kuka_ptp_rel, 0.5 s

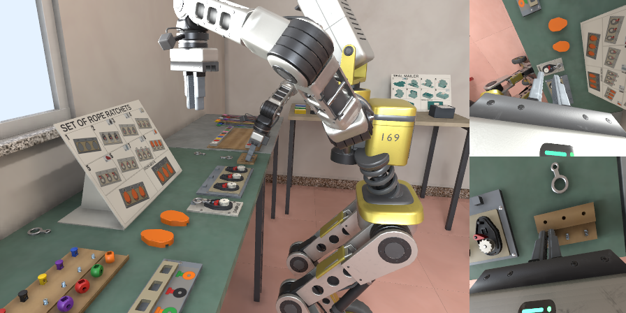R joints 106 52 -118 133 -115 67 -99, 393 -175 25, 37 4 -93, 9 -100 0, 5. L joints 153 53 -127 90 -56 108 94, 390 330 313, 0 0 -100, 90 -44 0, 18. Torso joints 287. Base. Camera 89 1001 425, 28 -91 -31, -96 -29 0

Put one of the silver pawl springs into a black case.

R: PTP_REL {A1 4.77, A2 -6.52, A3 6.79, A4 -1.53, A5 10.60, A6 4.84, A7 1.60}
R: GRIP(6.0)
L: PTP_REL {A1 -0.07, A2 0.03, A3 -0.03, A4 -0.09, A5 -0.04, A6 -0.02, A7 -0.11}
